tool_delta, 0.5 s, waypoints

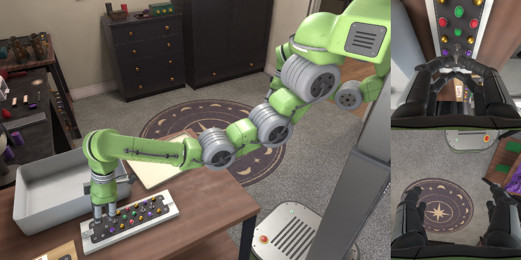R 370 643 1069, 0 100 0, -76 0 -65, 126, tips 18 -74 147, 18 74 147, -18 74 147, -18 -74 147. L -297 636 455, -22 97 -11, 45 0 -89, 7, tips 19 12 146, 18 -11 146, -18 -6 146, -18 6 146. Base. Camera 705, -2 59 81, 100 4 0

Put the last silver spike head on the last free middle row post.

R500500500 L483502509500499500493t500495498i500507497m500507497r500493497 B500500500
